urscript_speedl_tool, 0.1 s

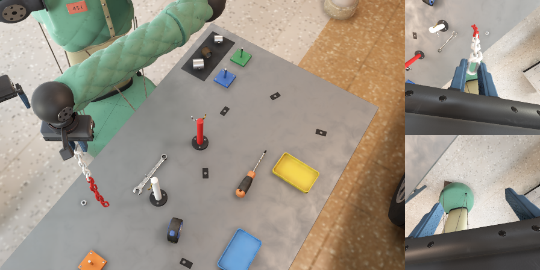R -549 1062 644, 0 100 0, -89 0 -45, 110. L -306 985 497, 0 100 1, -100 0 0, 20. Base. Camera 1397, 0 88 47, 100 -1 0

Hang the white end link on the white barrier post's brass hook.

speedl(in_tool([0.000, 0.000, 0.000, 0.00, 0.00, 0.00]), a=5) # right
rq_move(0) # right
speedl(in_tool([0.137, 0.164, 0.031, 0.00, -0.01, 0.11]), a=5) # left
rq_move(255) # left
set_base([0.000, 0.000, 0.00])
